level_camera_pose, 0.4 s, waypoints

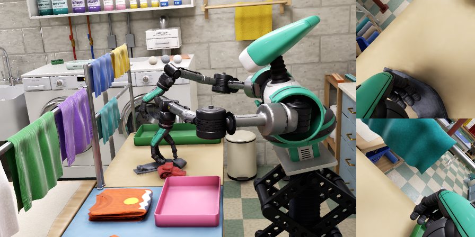R -152 515 1757, 0 100 -1, -100 0 -6, 33, tips 15 23 124, 21 71 125, 4 71 125, -13 71 121, -27 73 109. L -85 631 1561, 37 93 -8, 91 -38 -18, 36, tips 15 -21 125, 21 -72 126, 4 -72 126, -12 -72 121, -28 -74 109. Base. Camera 675, -2 29 96, 100 8 0
R462629689500600499400500494033t500500500i500500500m500500500r500500500l500500500 L479658640537593492591462482036t500500500i500500500m500500500r500500500l500500500 B500500500

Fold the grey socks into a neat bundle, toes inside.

Rl499500500 L477649640532595496594467487035i500501500
